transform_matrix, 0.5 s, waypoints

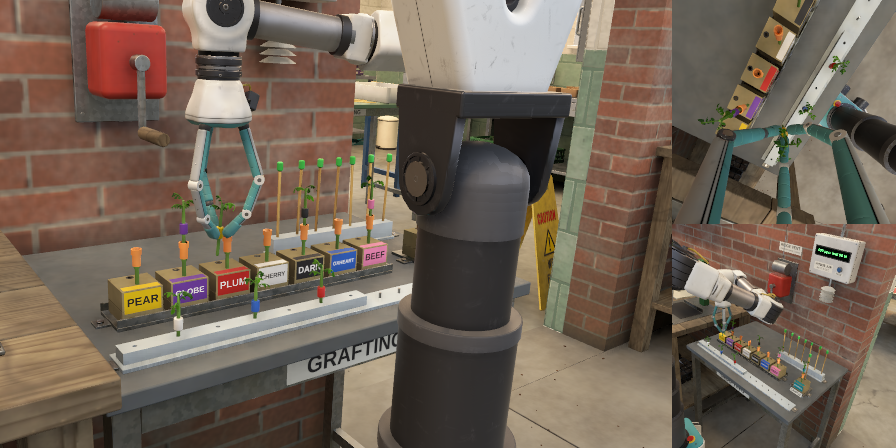R 372 113 149, 0 0 -100, -99 -12 0, 7, tips 0 -10 199, 9 5 199, -8 5 199. Camera -446 414 401, 83 -49 -27, -50 -86 5
matrix: 0.116 -0.993 -0.004 0.372 -0.993 -0.116 -0.003 0.113 0.003 0.005 -1.000 0.149; gripper: 0.007; thumb: 0.000 -0.010 0.199; index: 0.009 0.005 0.199; middle: -0.008 0.005 0.199

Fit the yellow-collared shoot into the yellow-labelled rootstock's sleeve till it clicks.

matrix: 0.116 -0.993 0.002 0.430 -0.993 -0.116 0.000 0.207 0.001 -0.002 -1.000 0.170; gripper: 0.000; thumb: 0.000 -0.004 0.198; index: 0.003 0.001 0.197; middle: -0.002 0.001 0.197
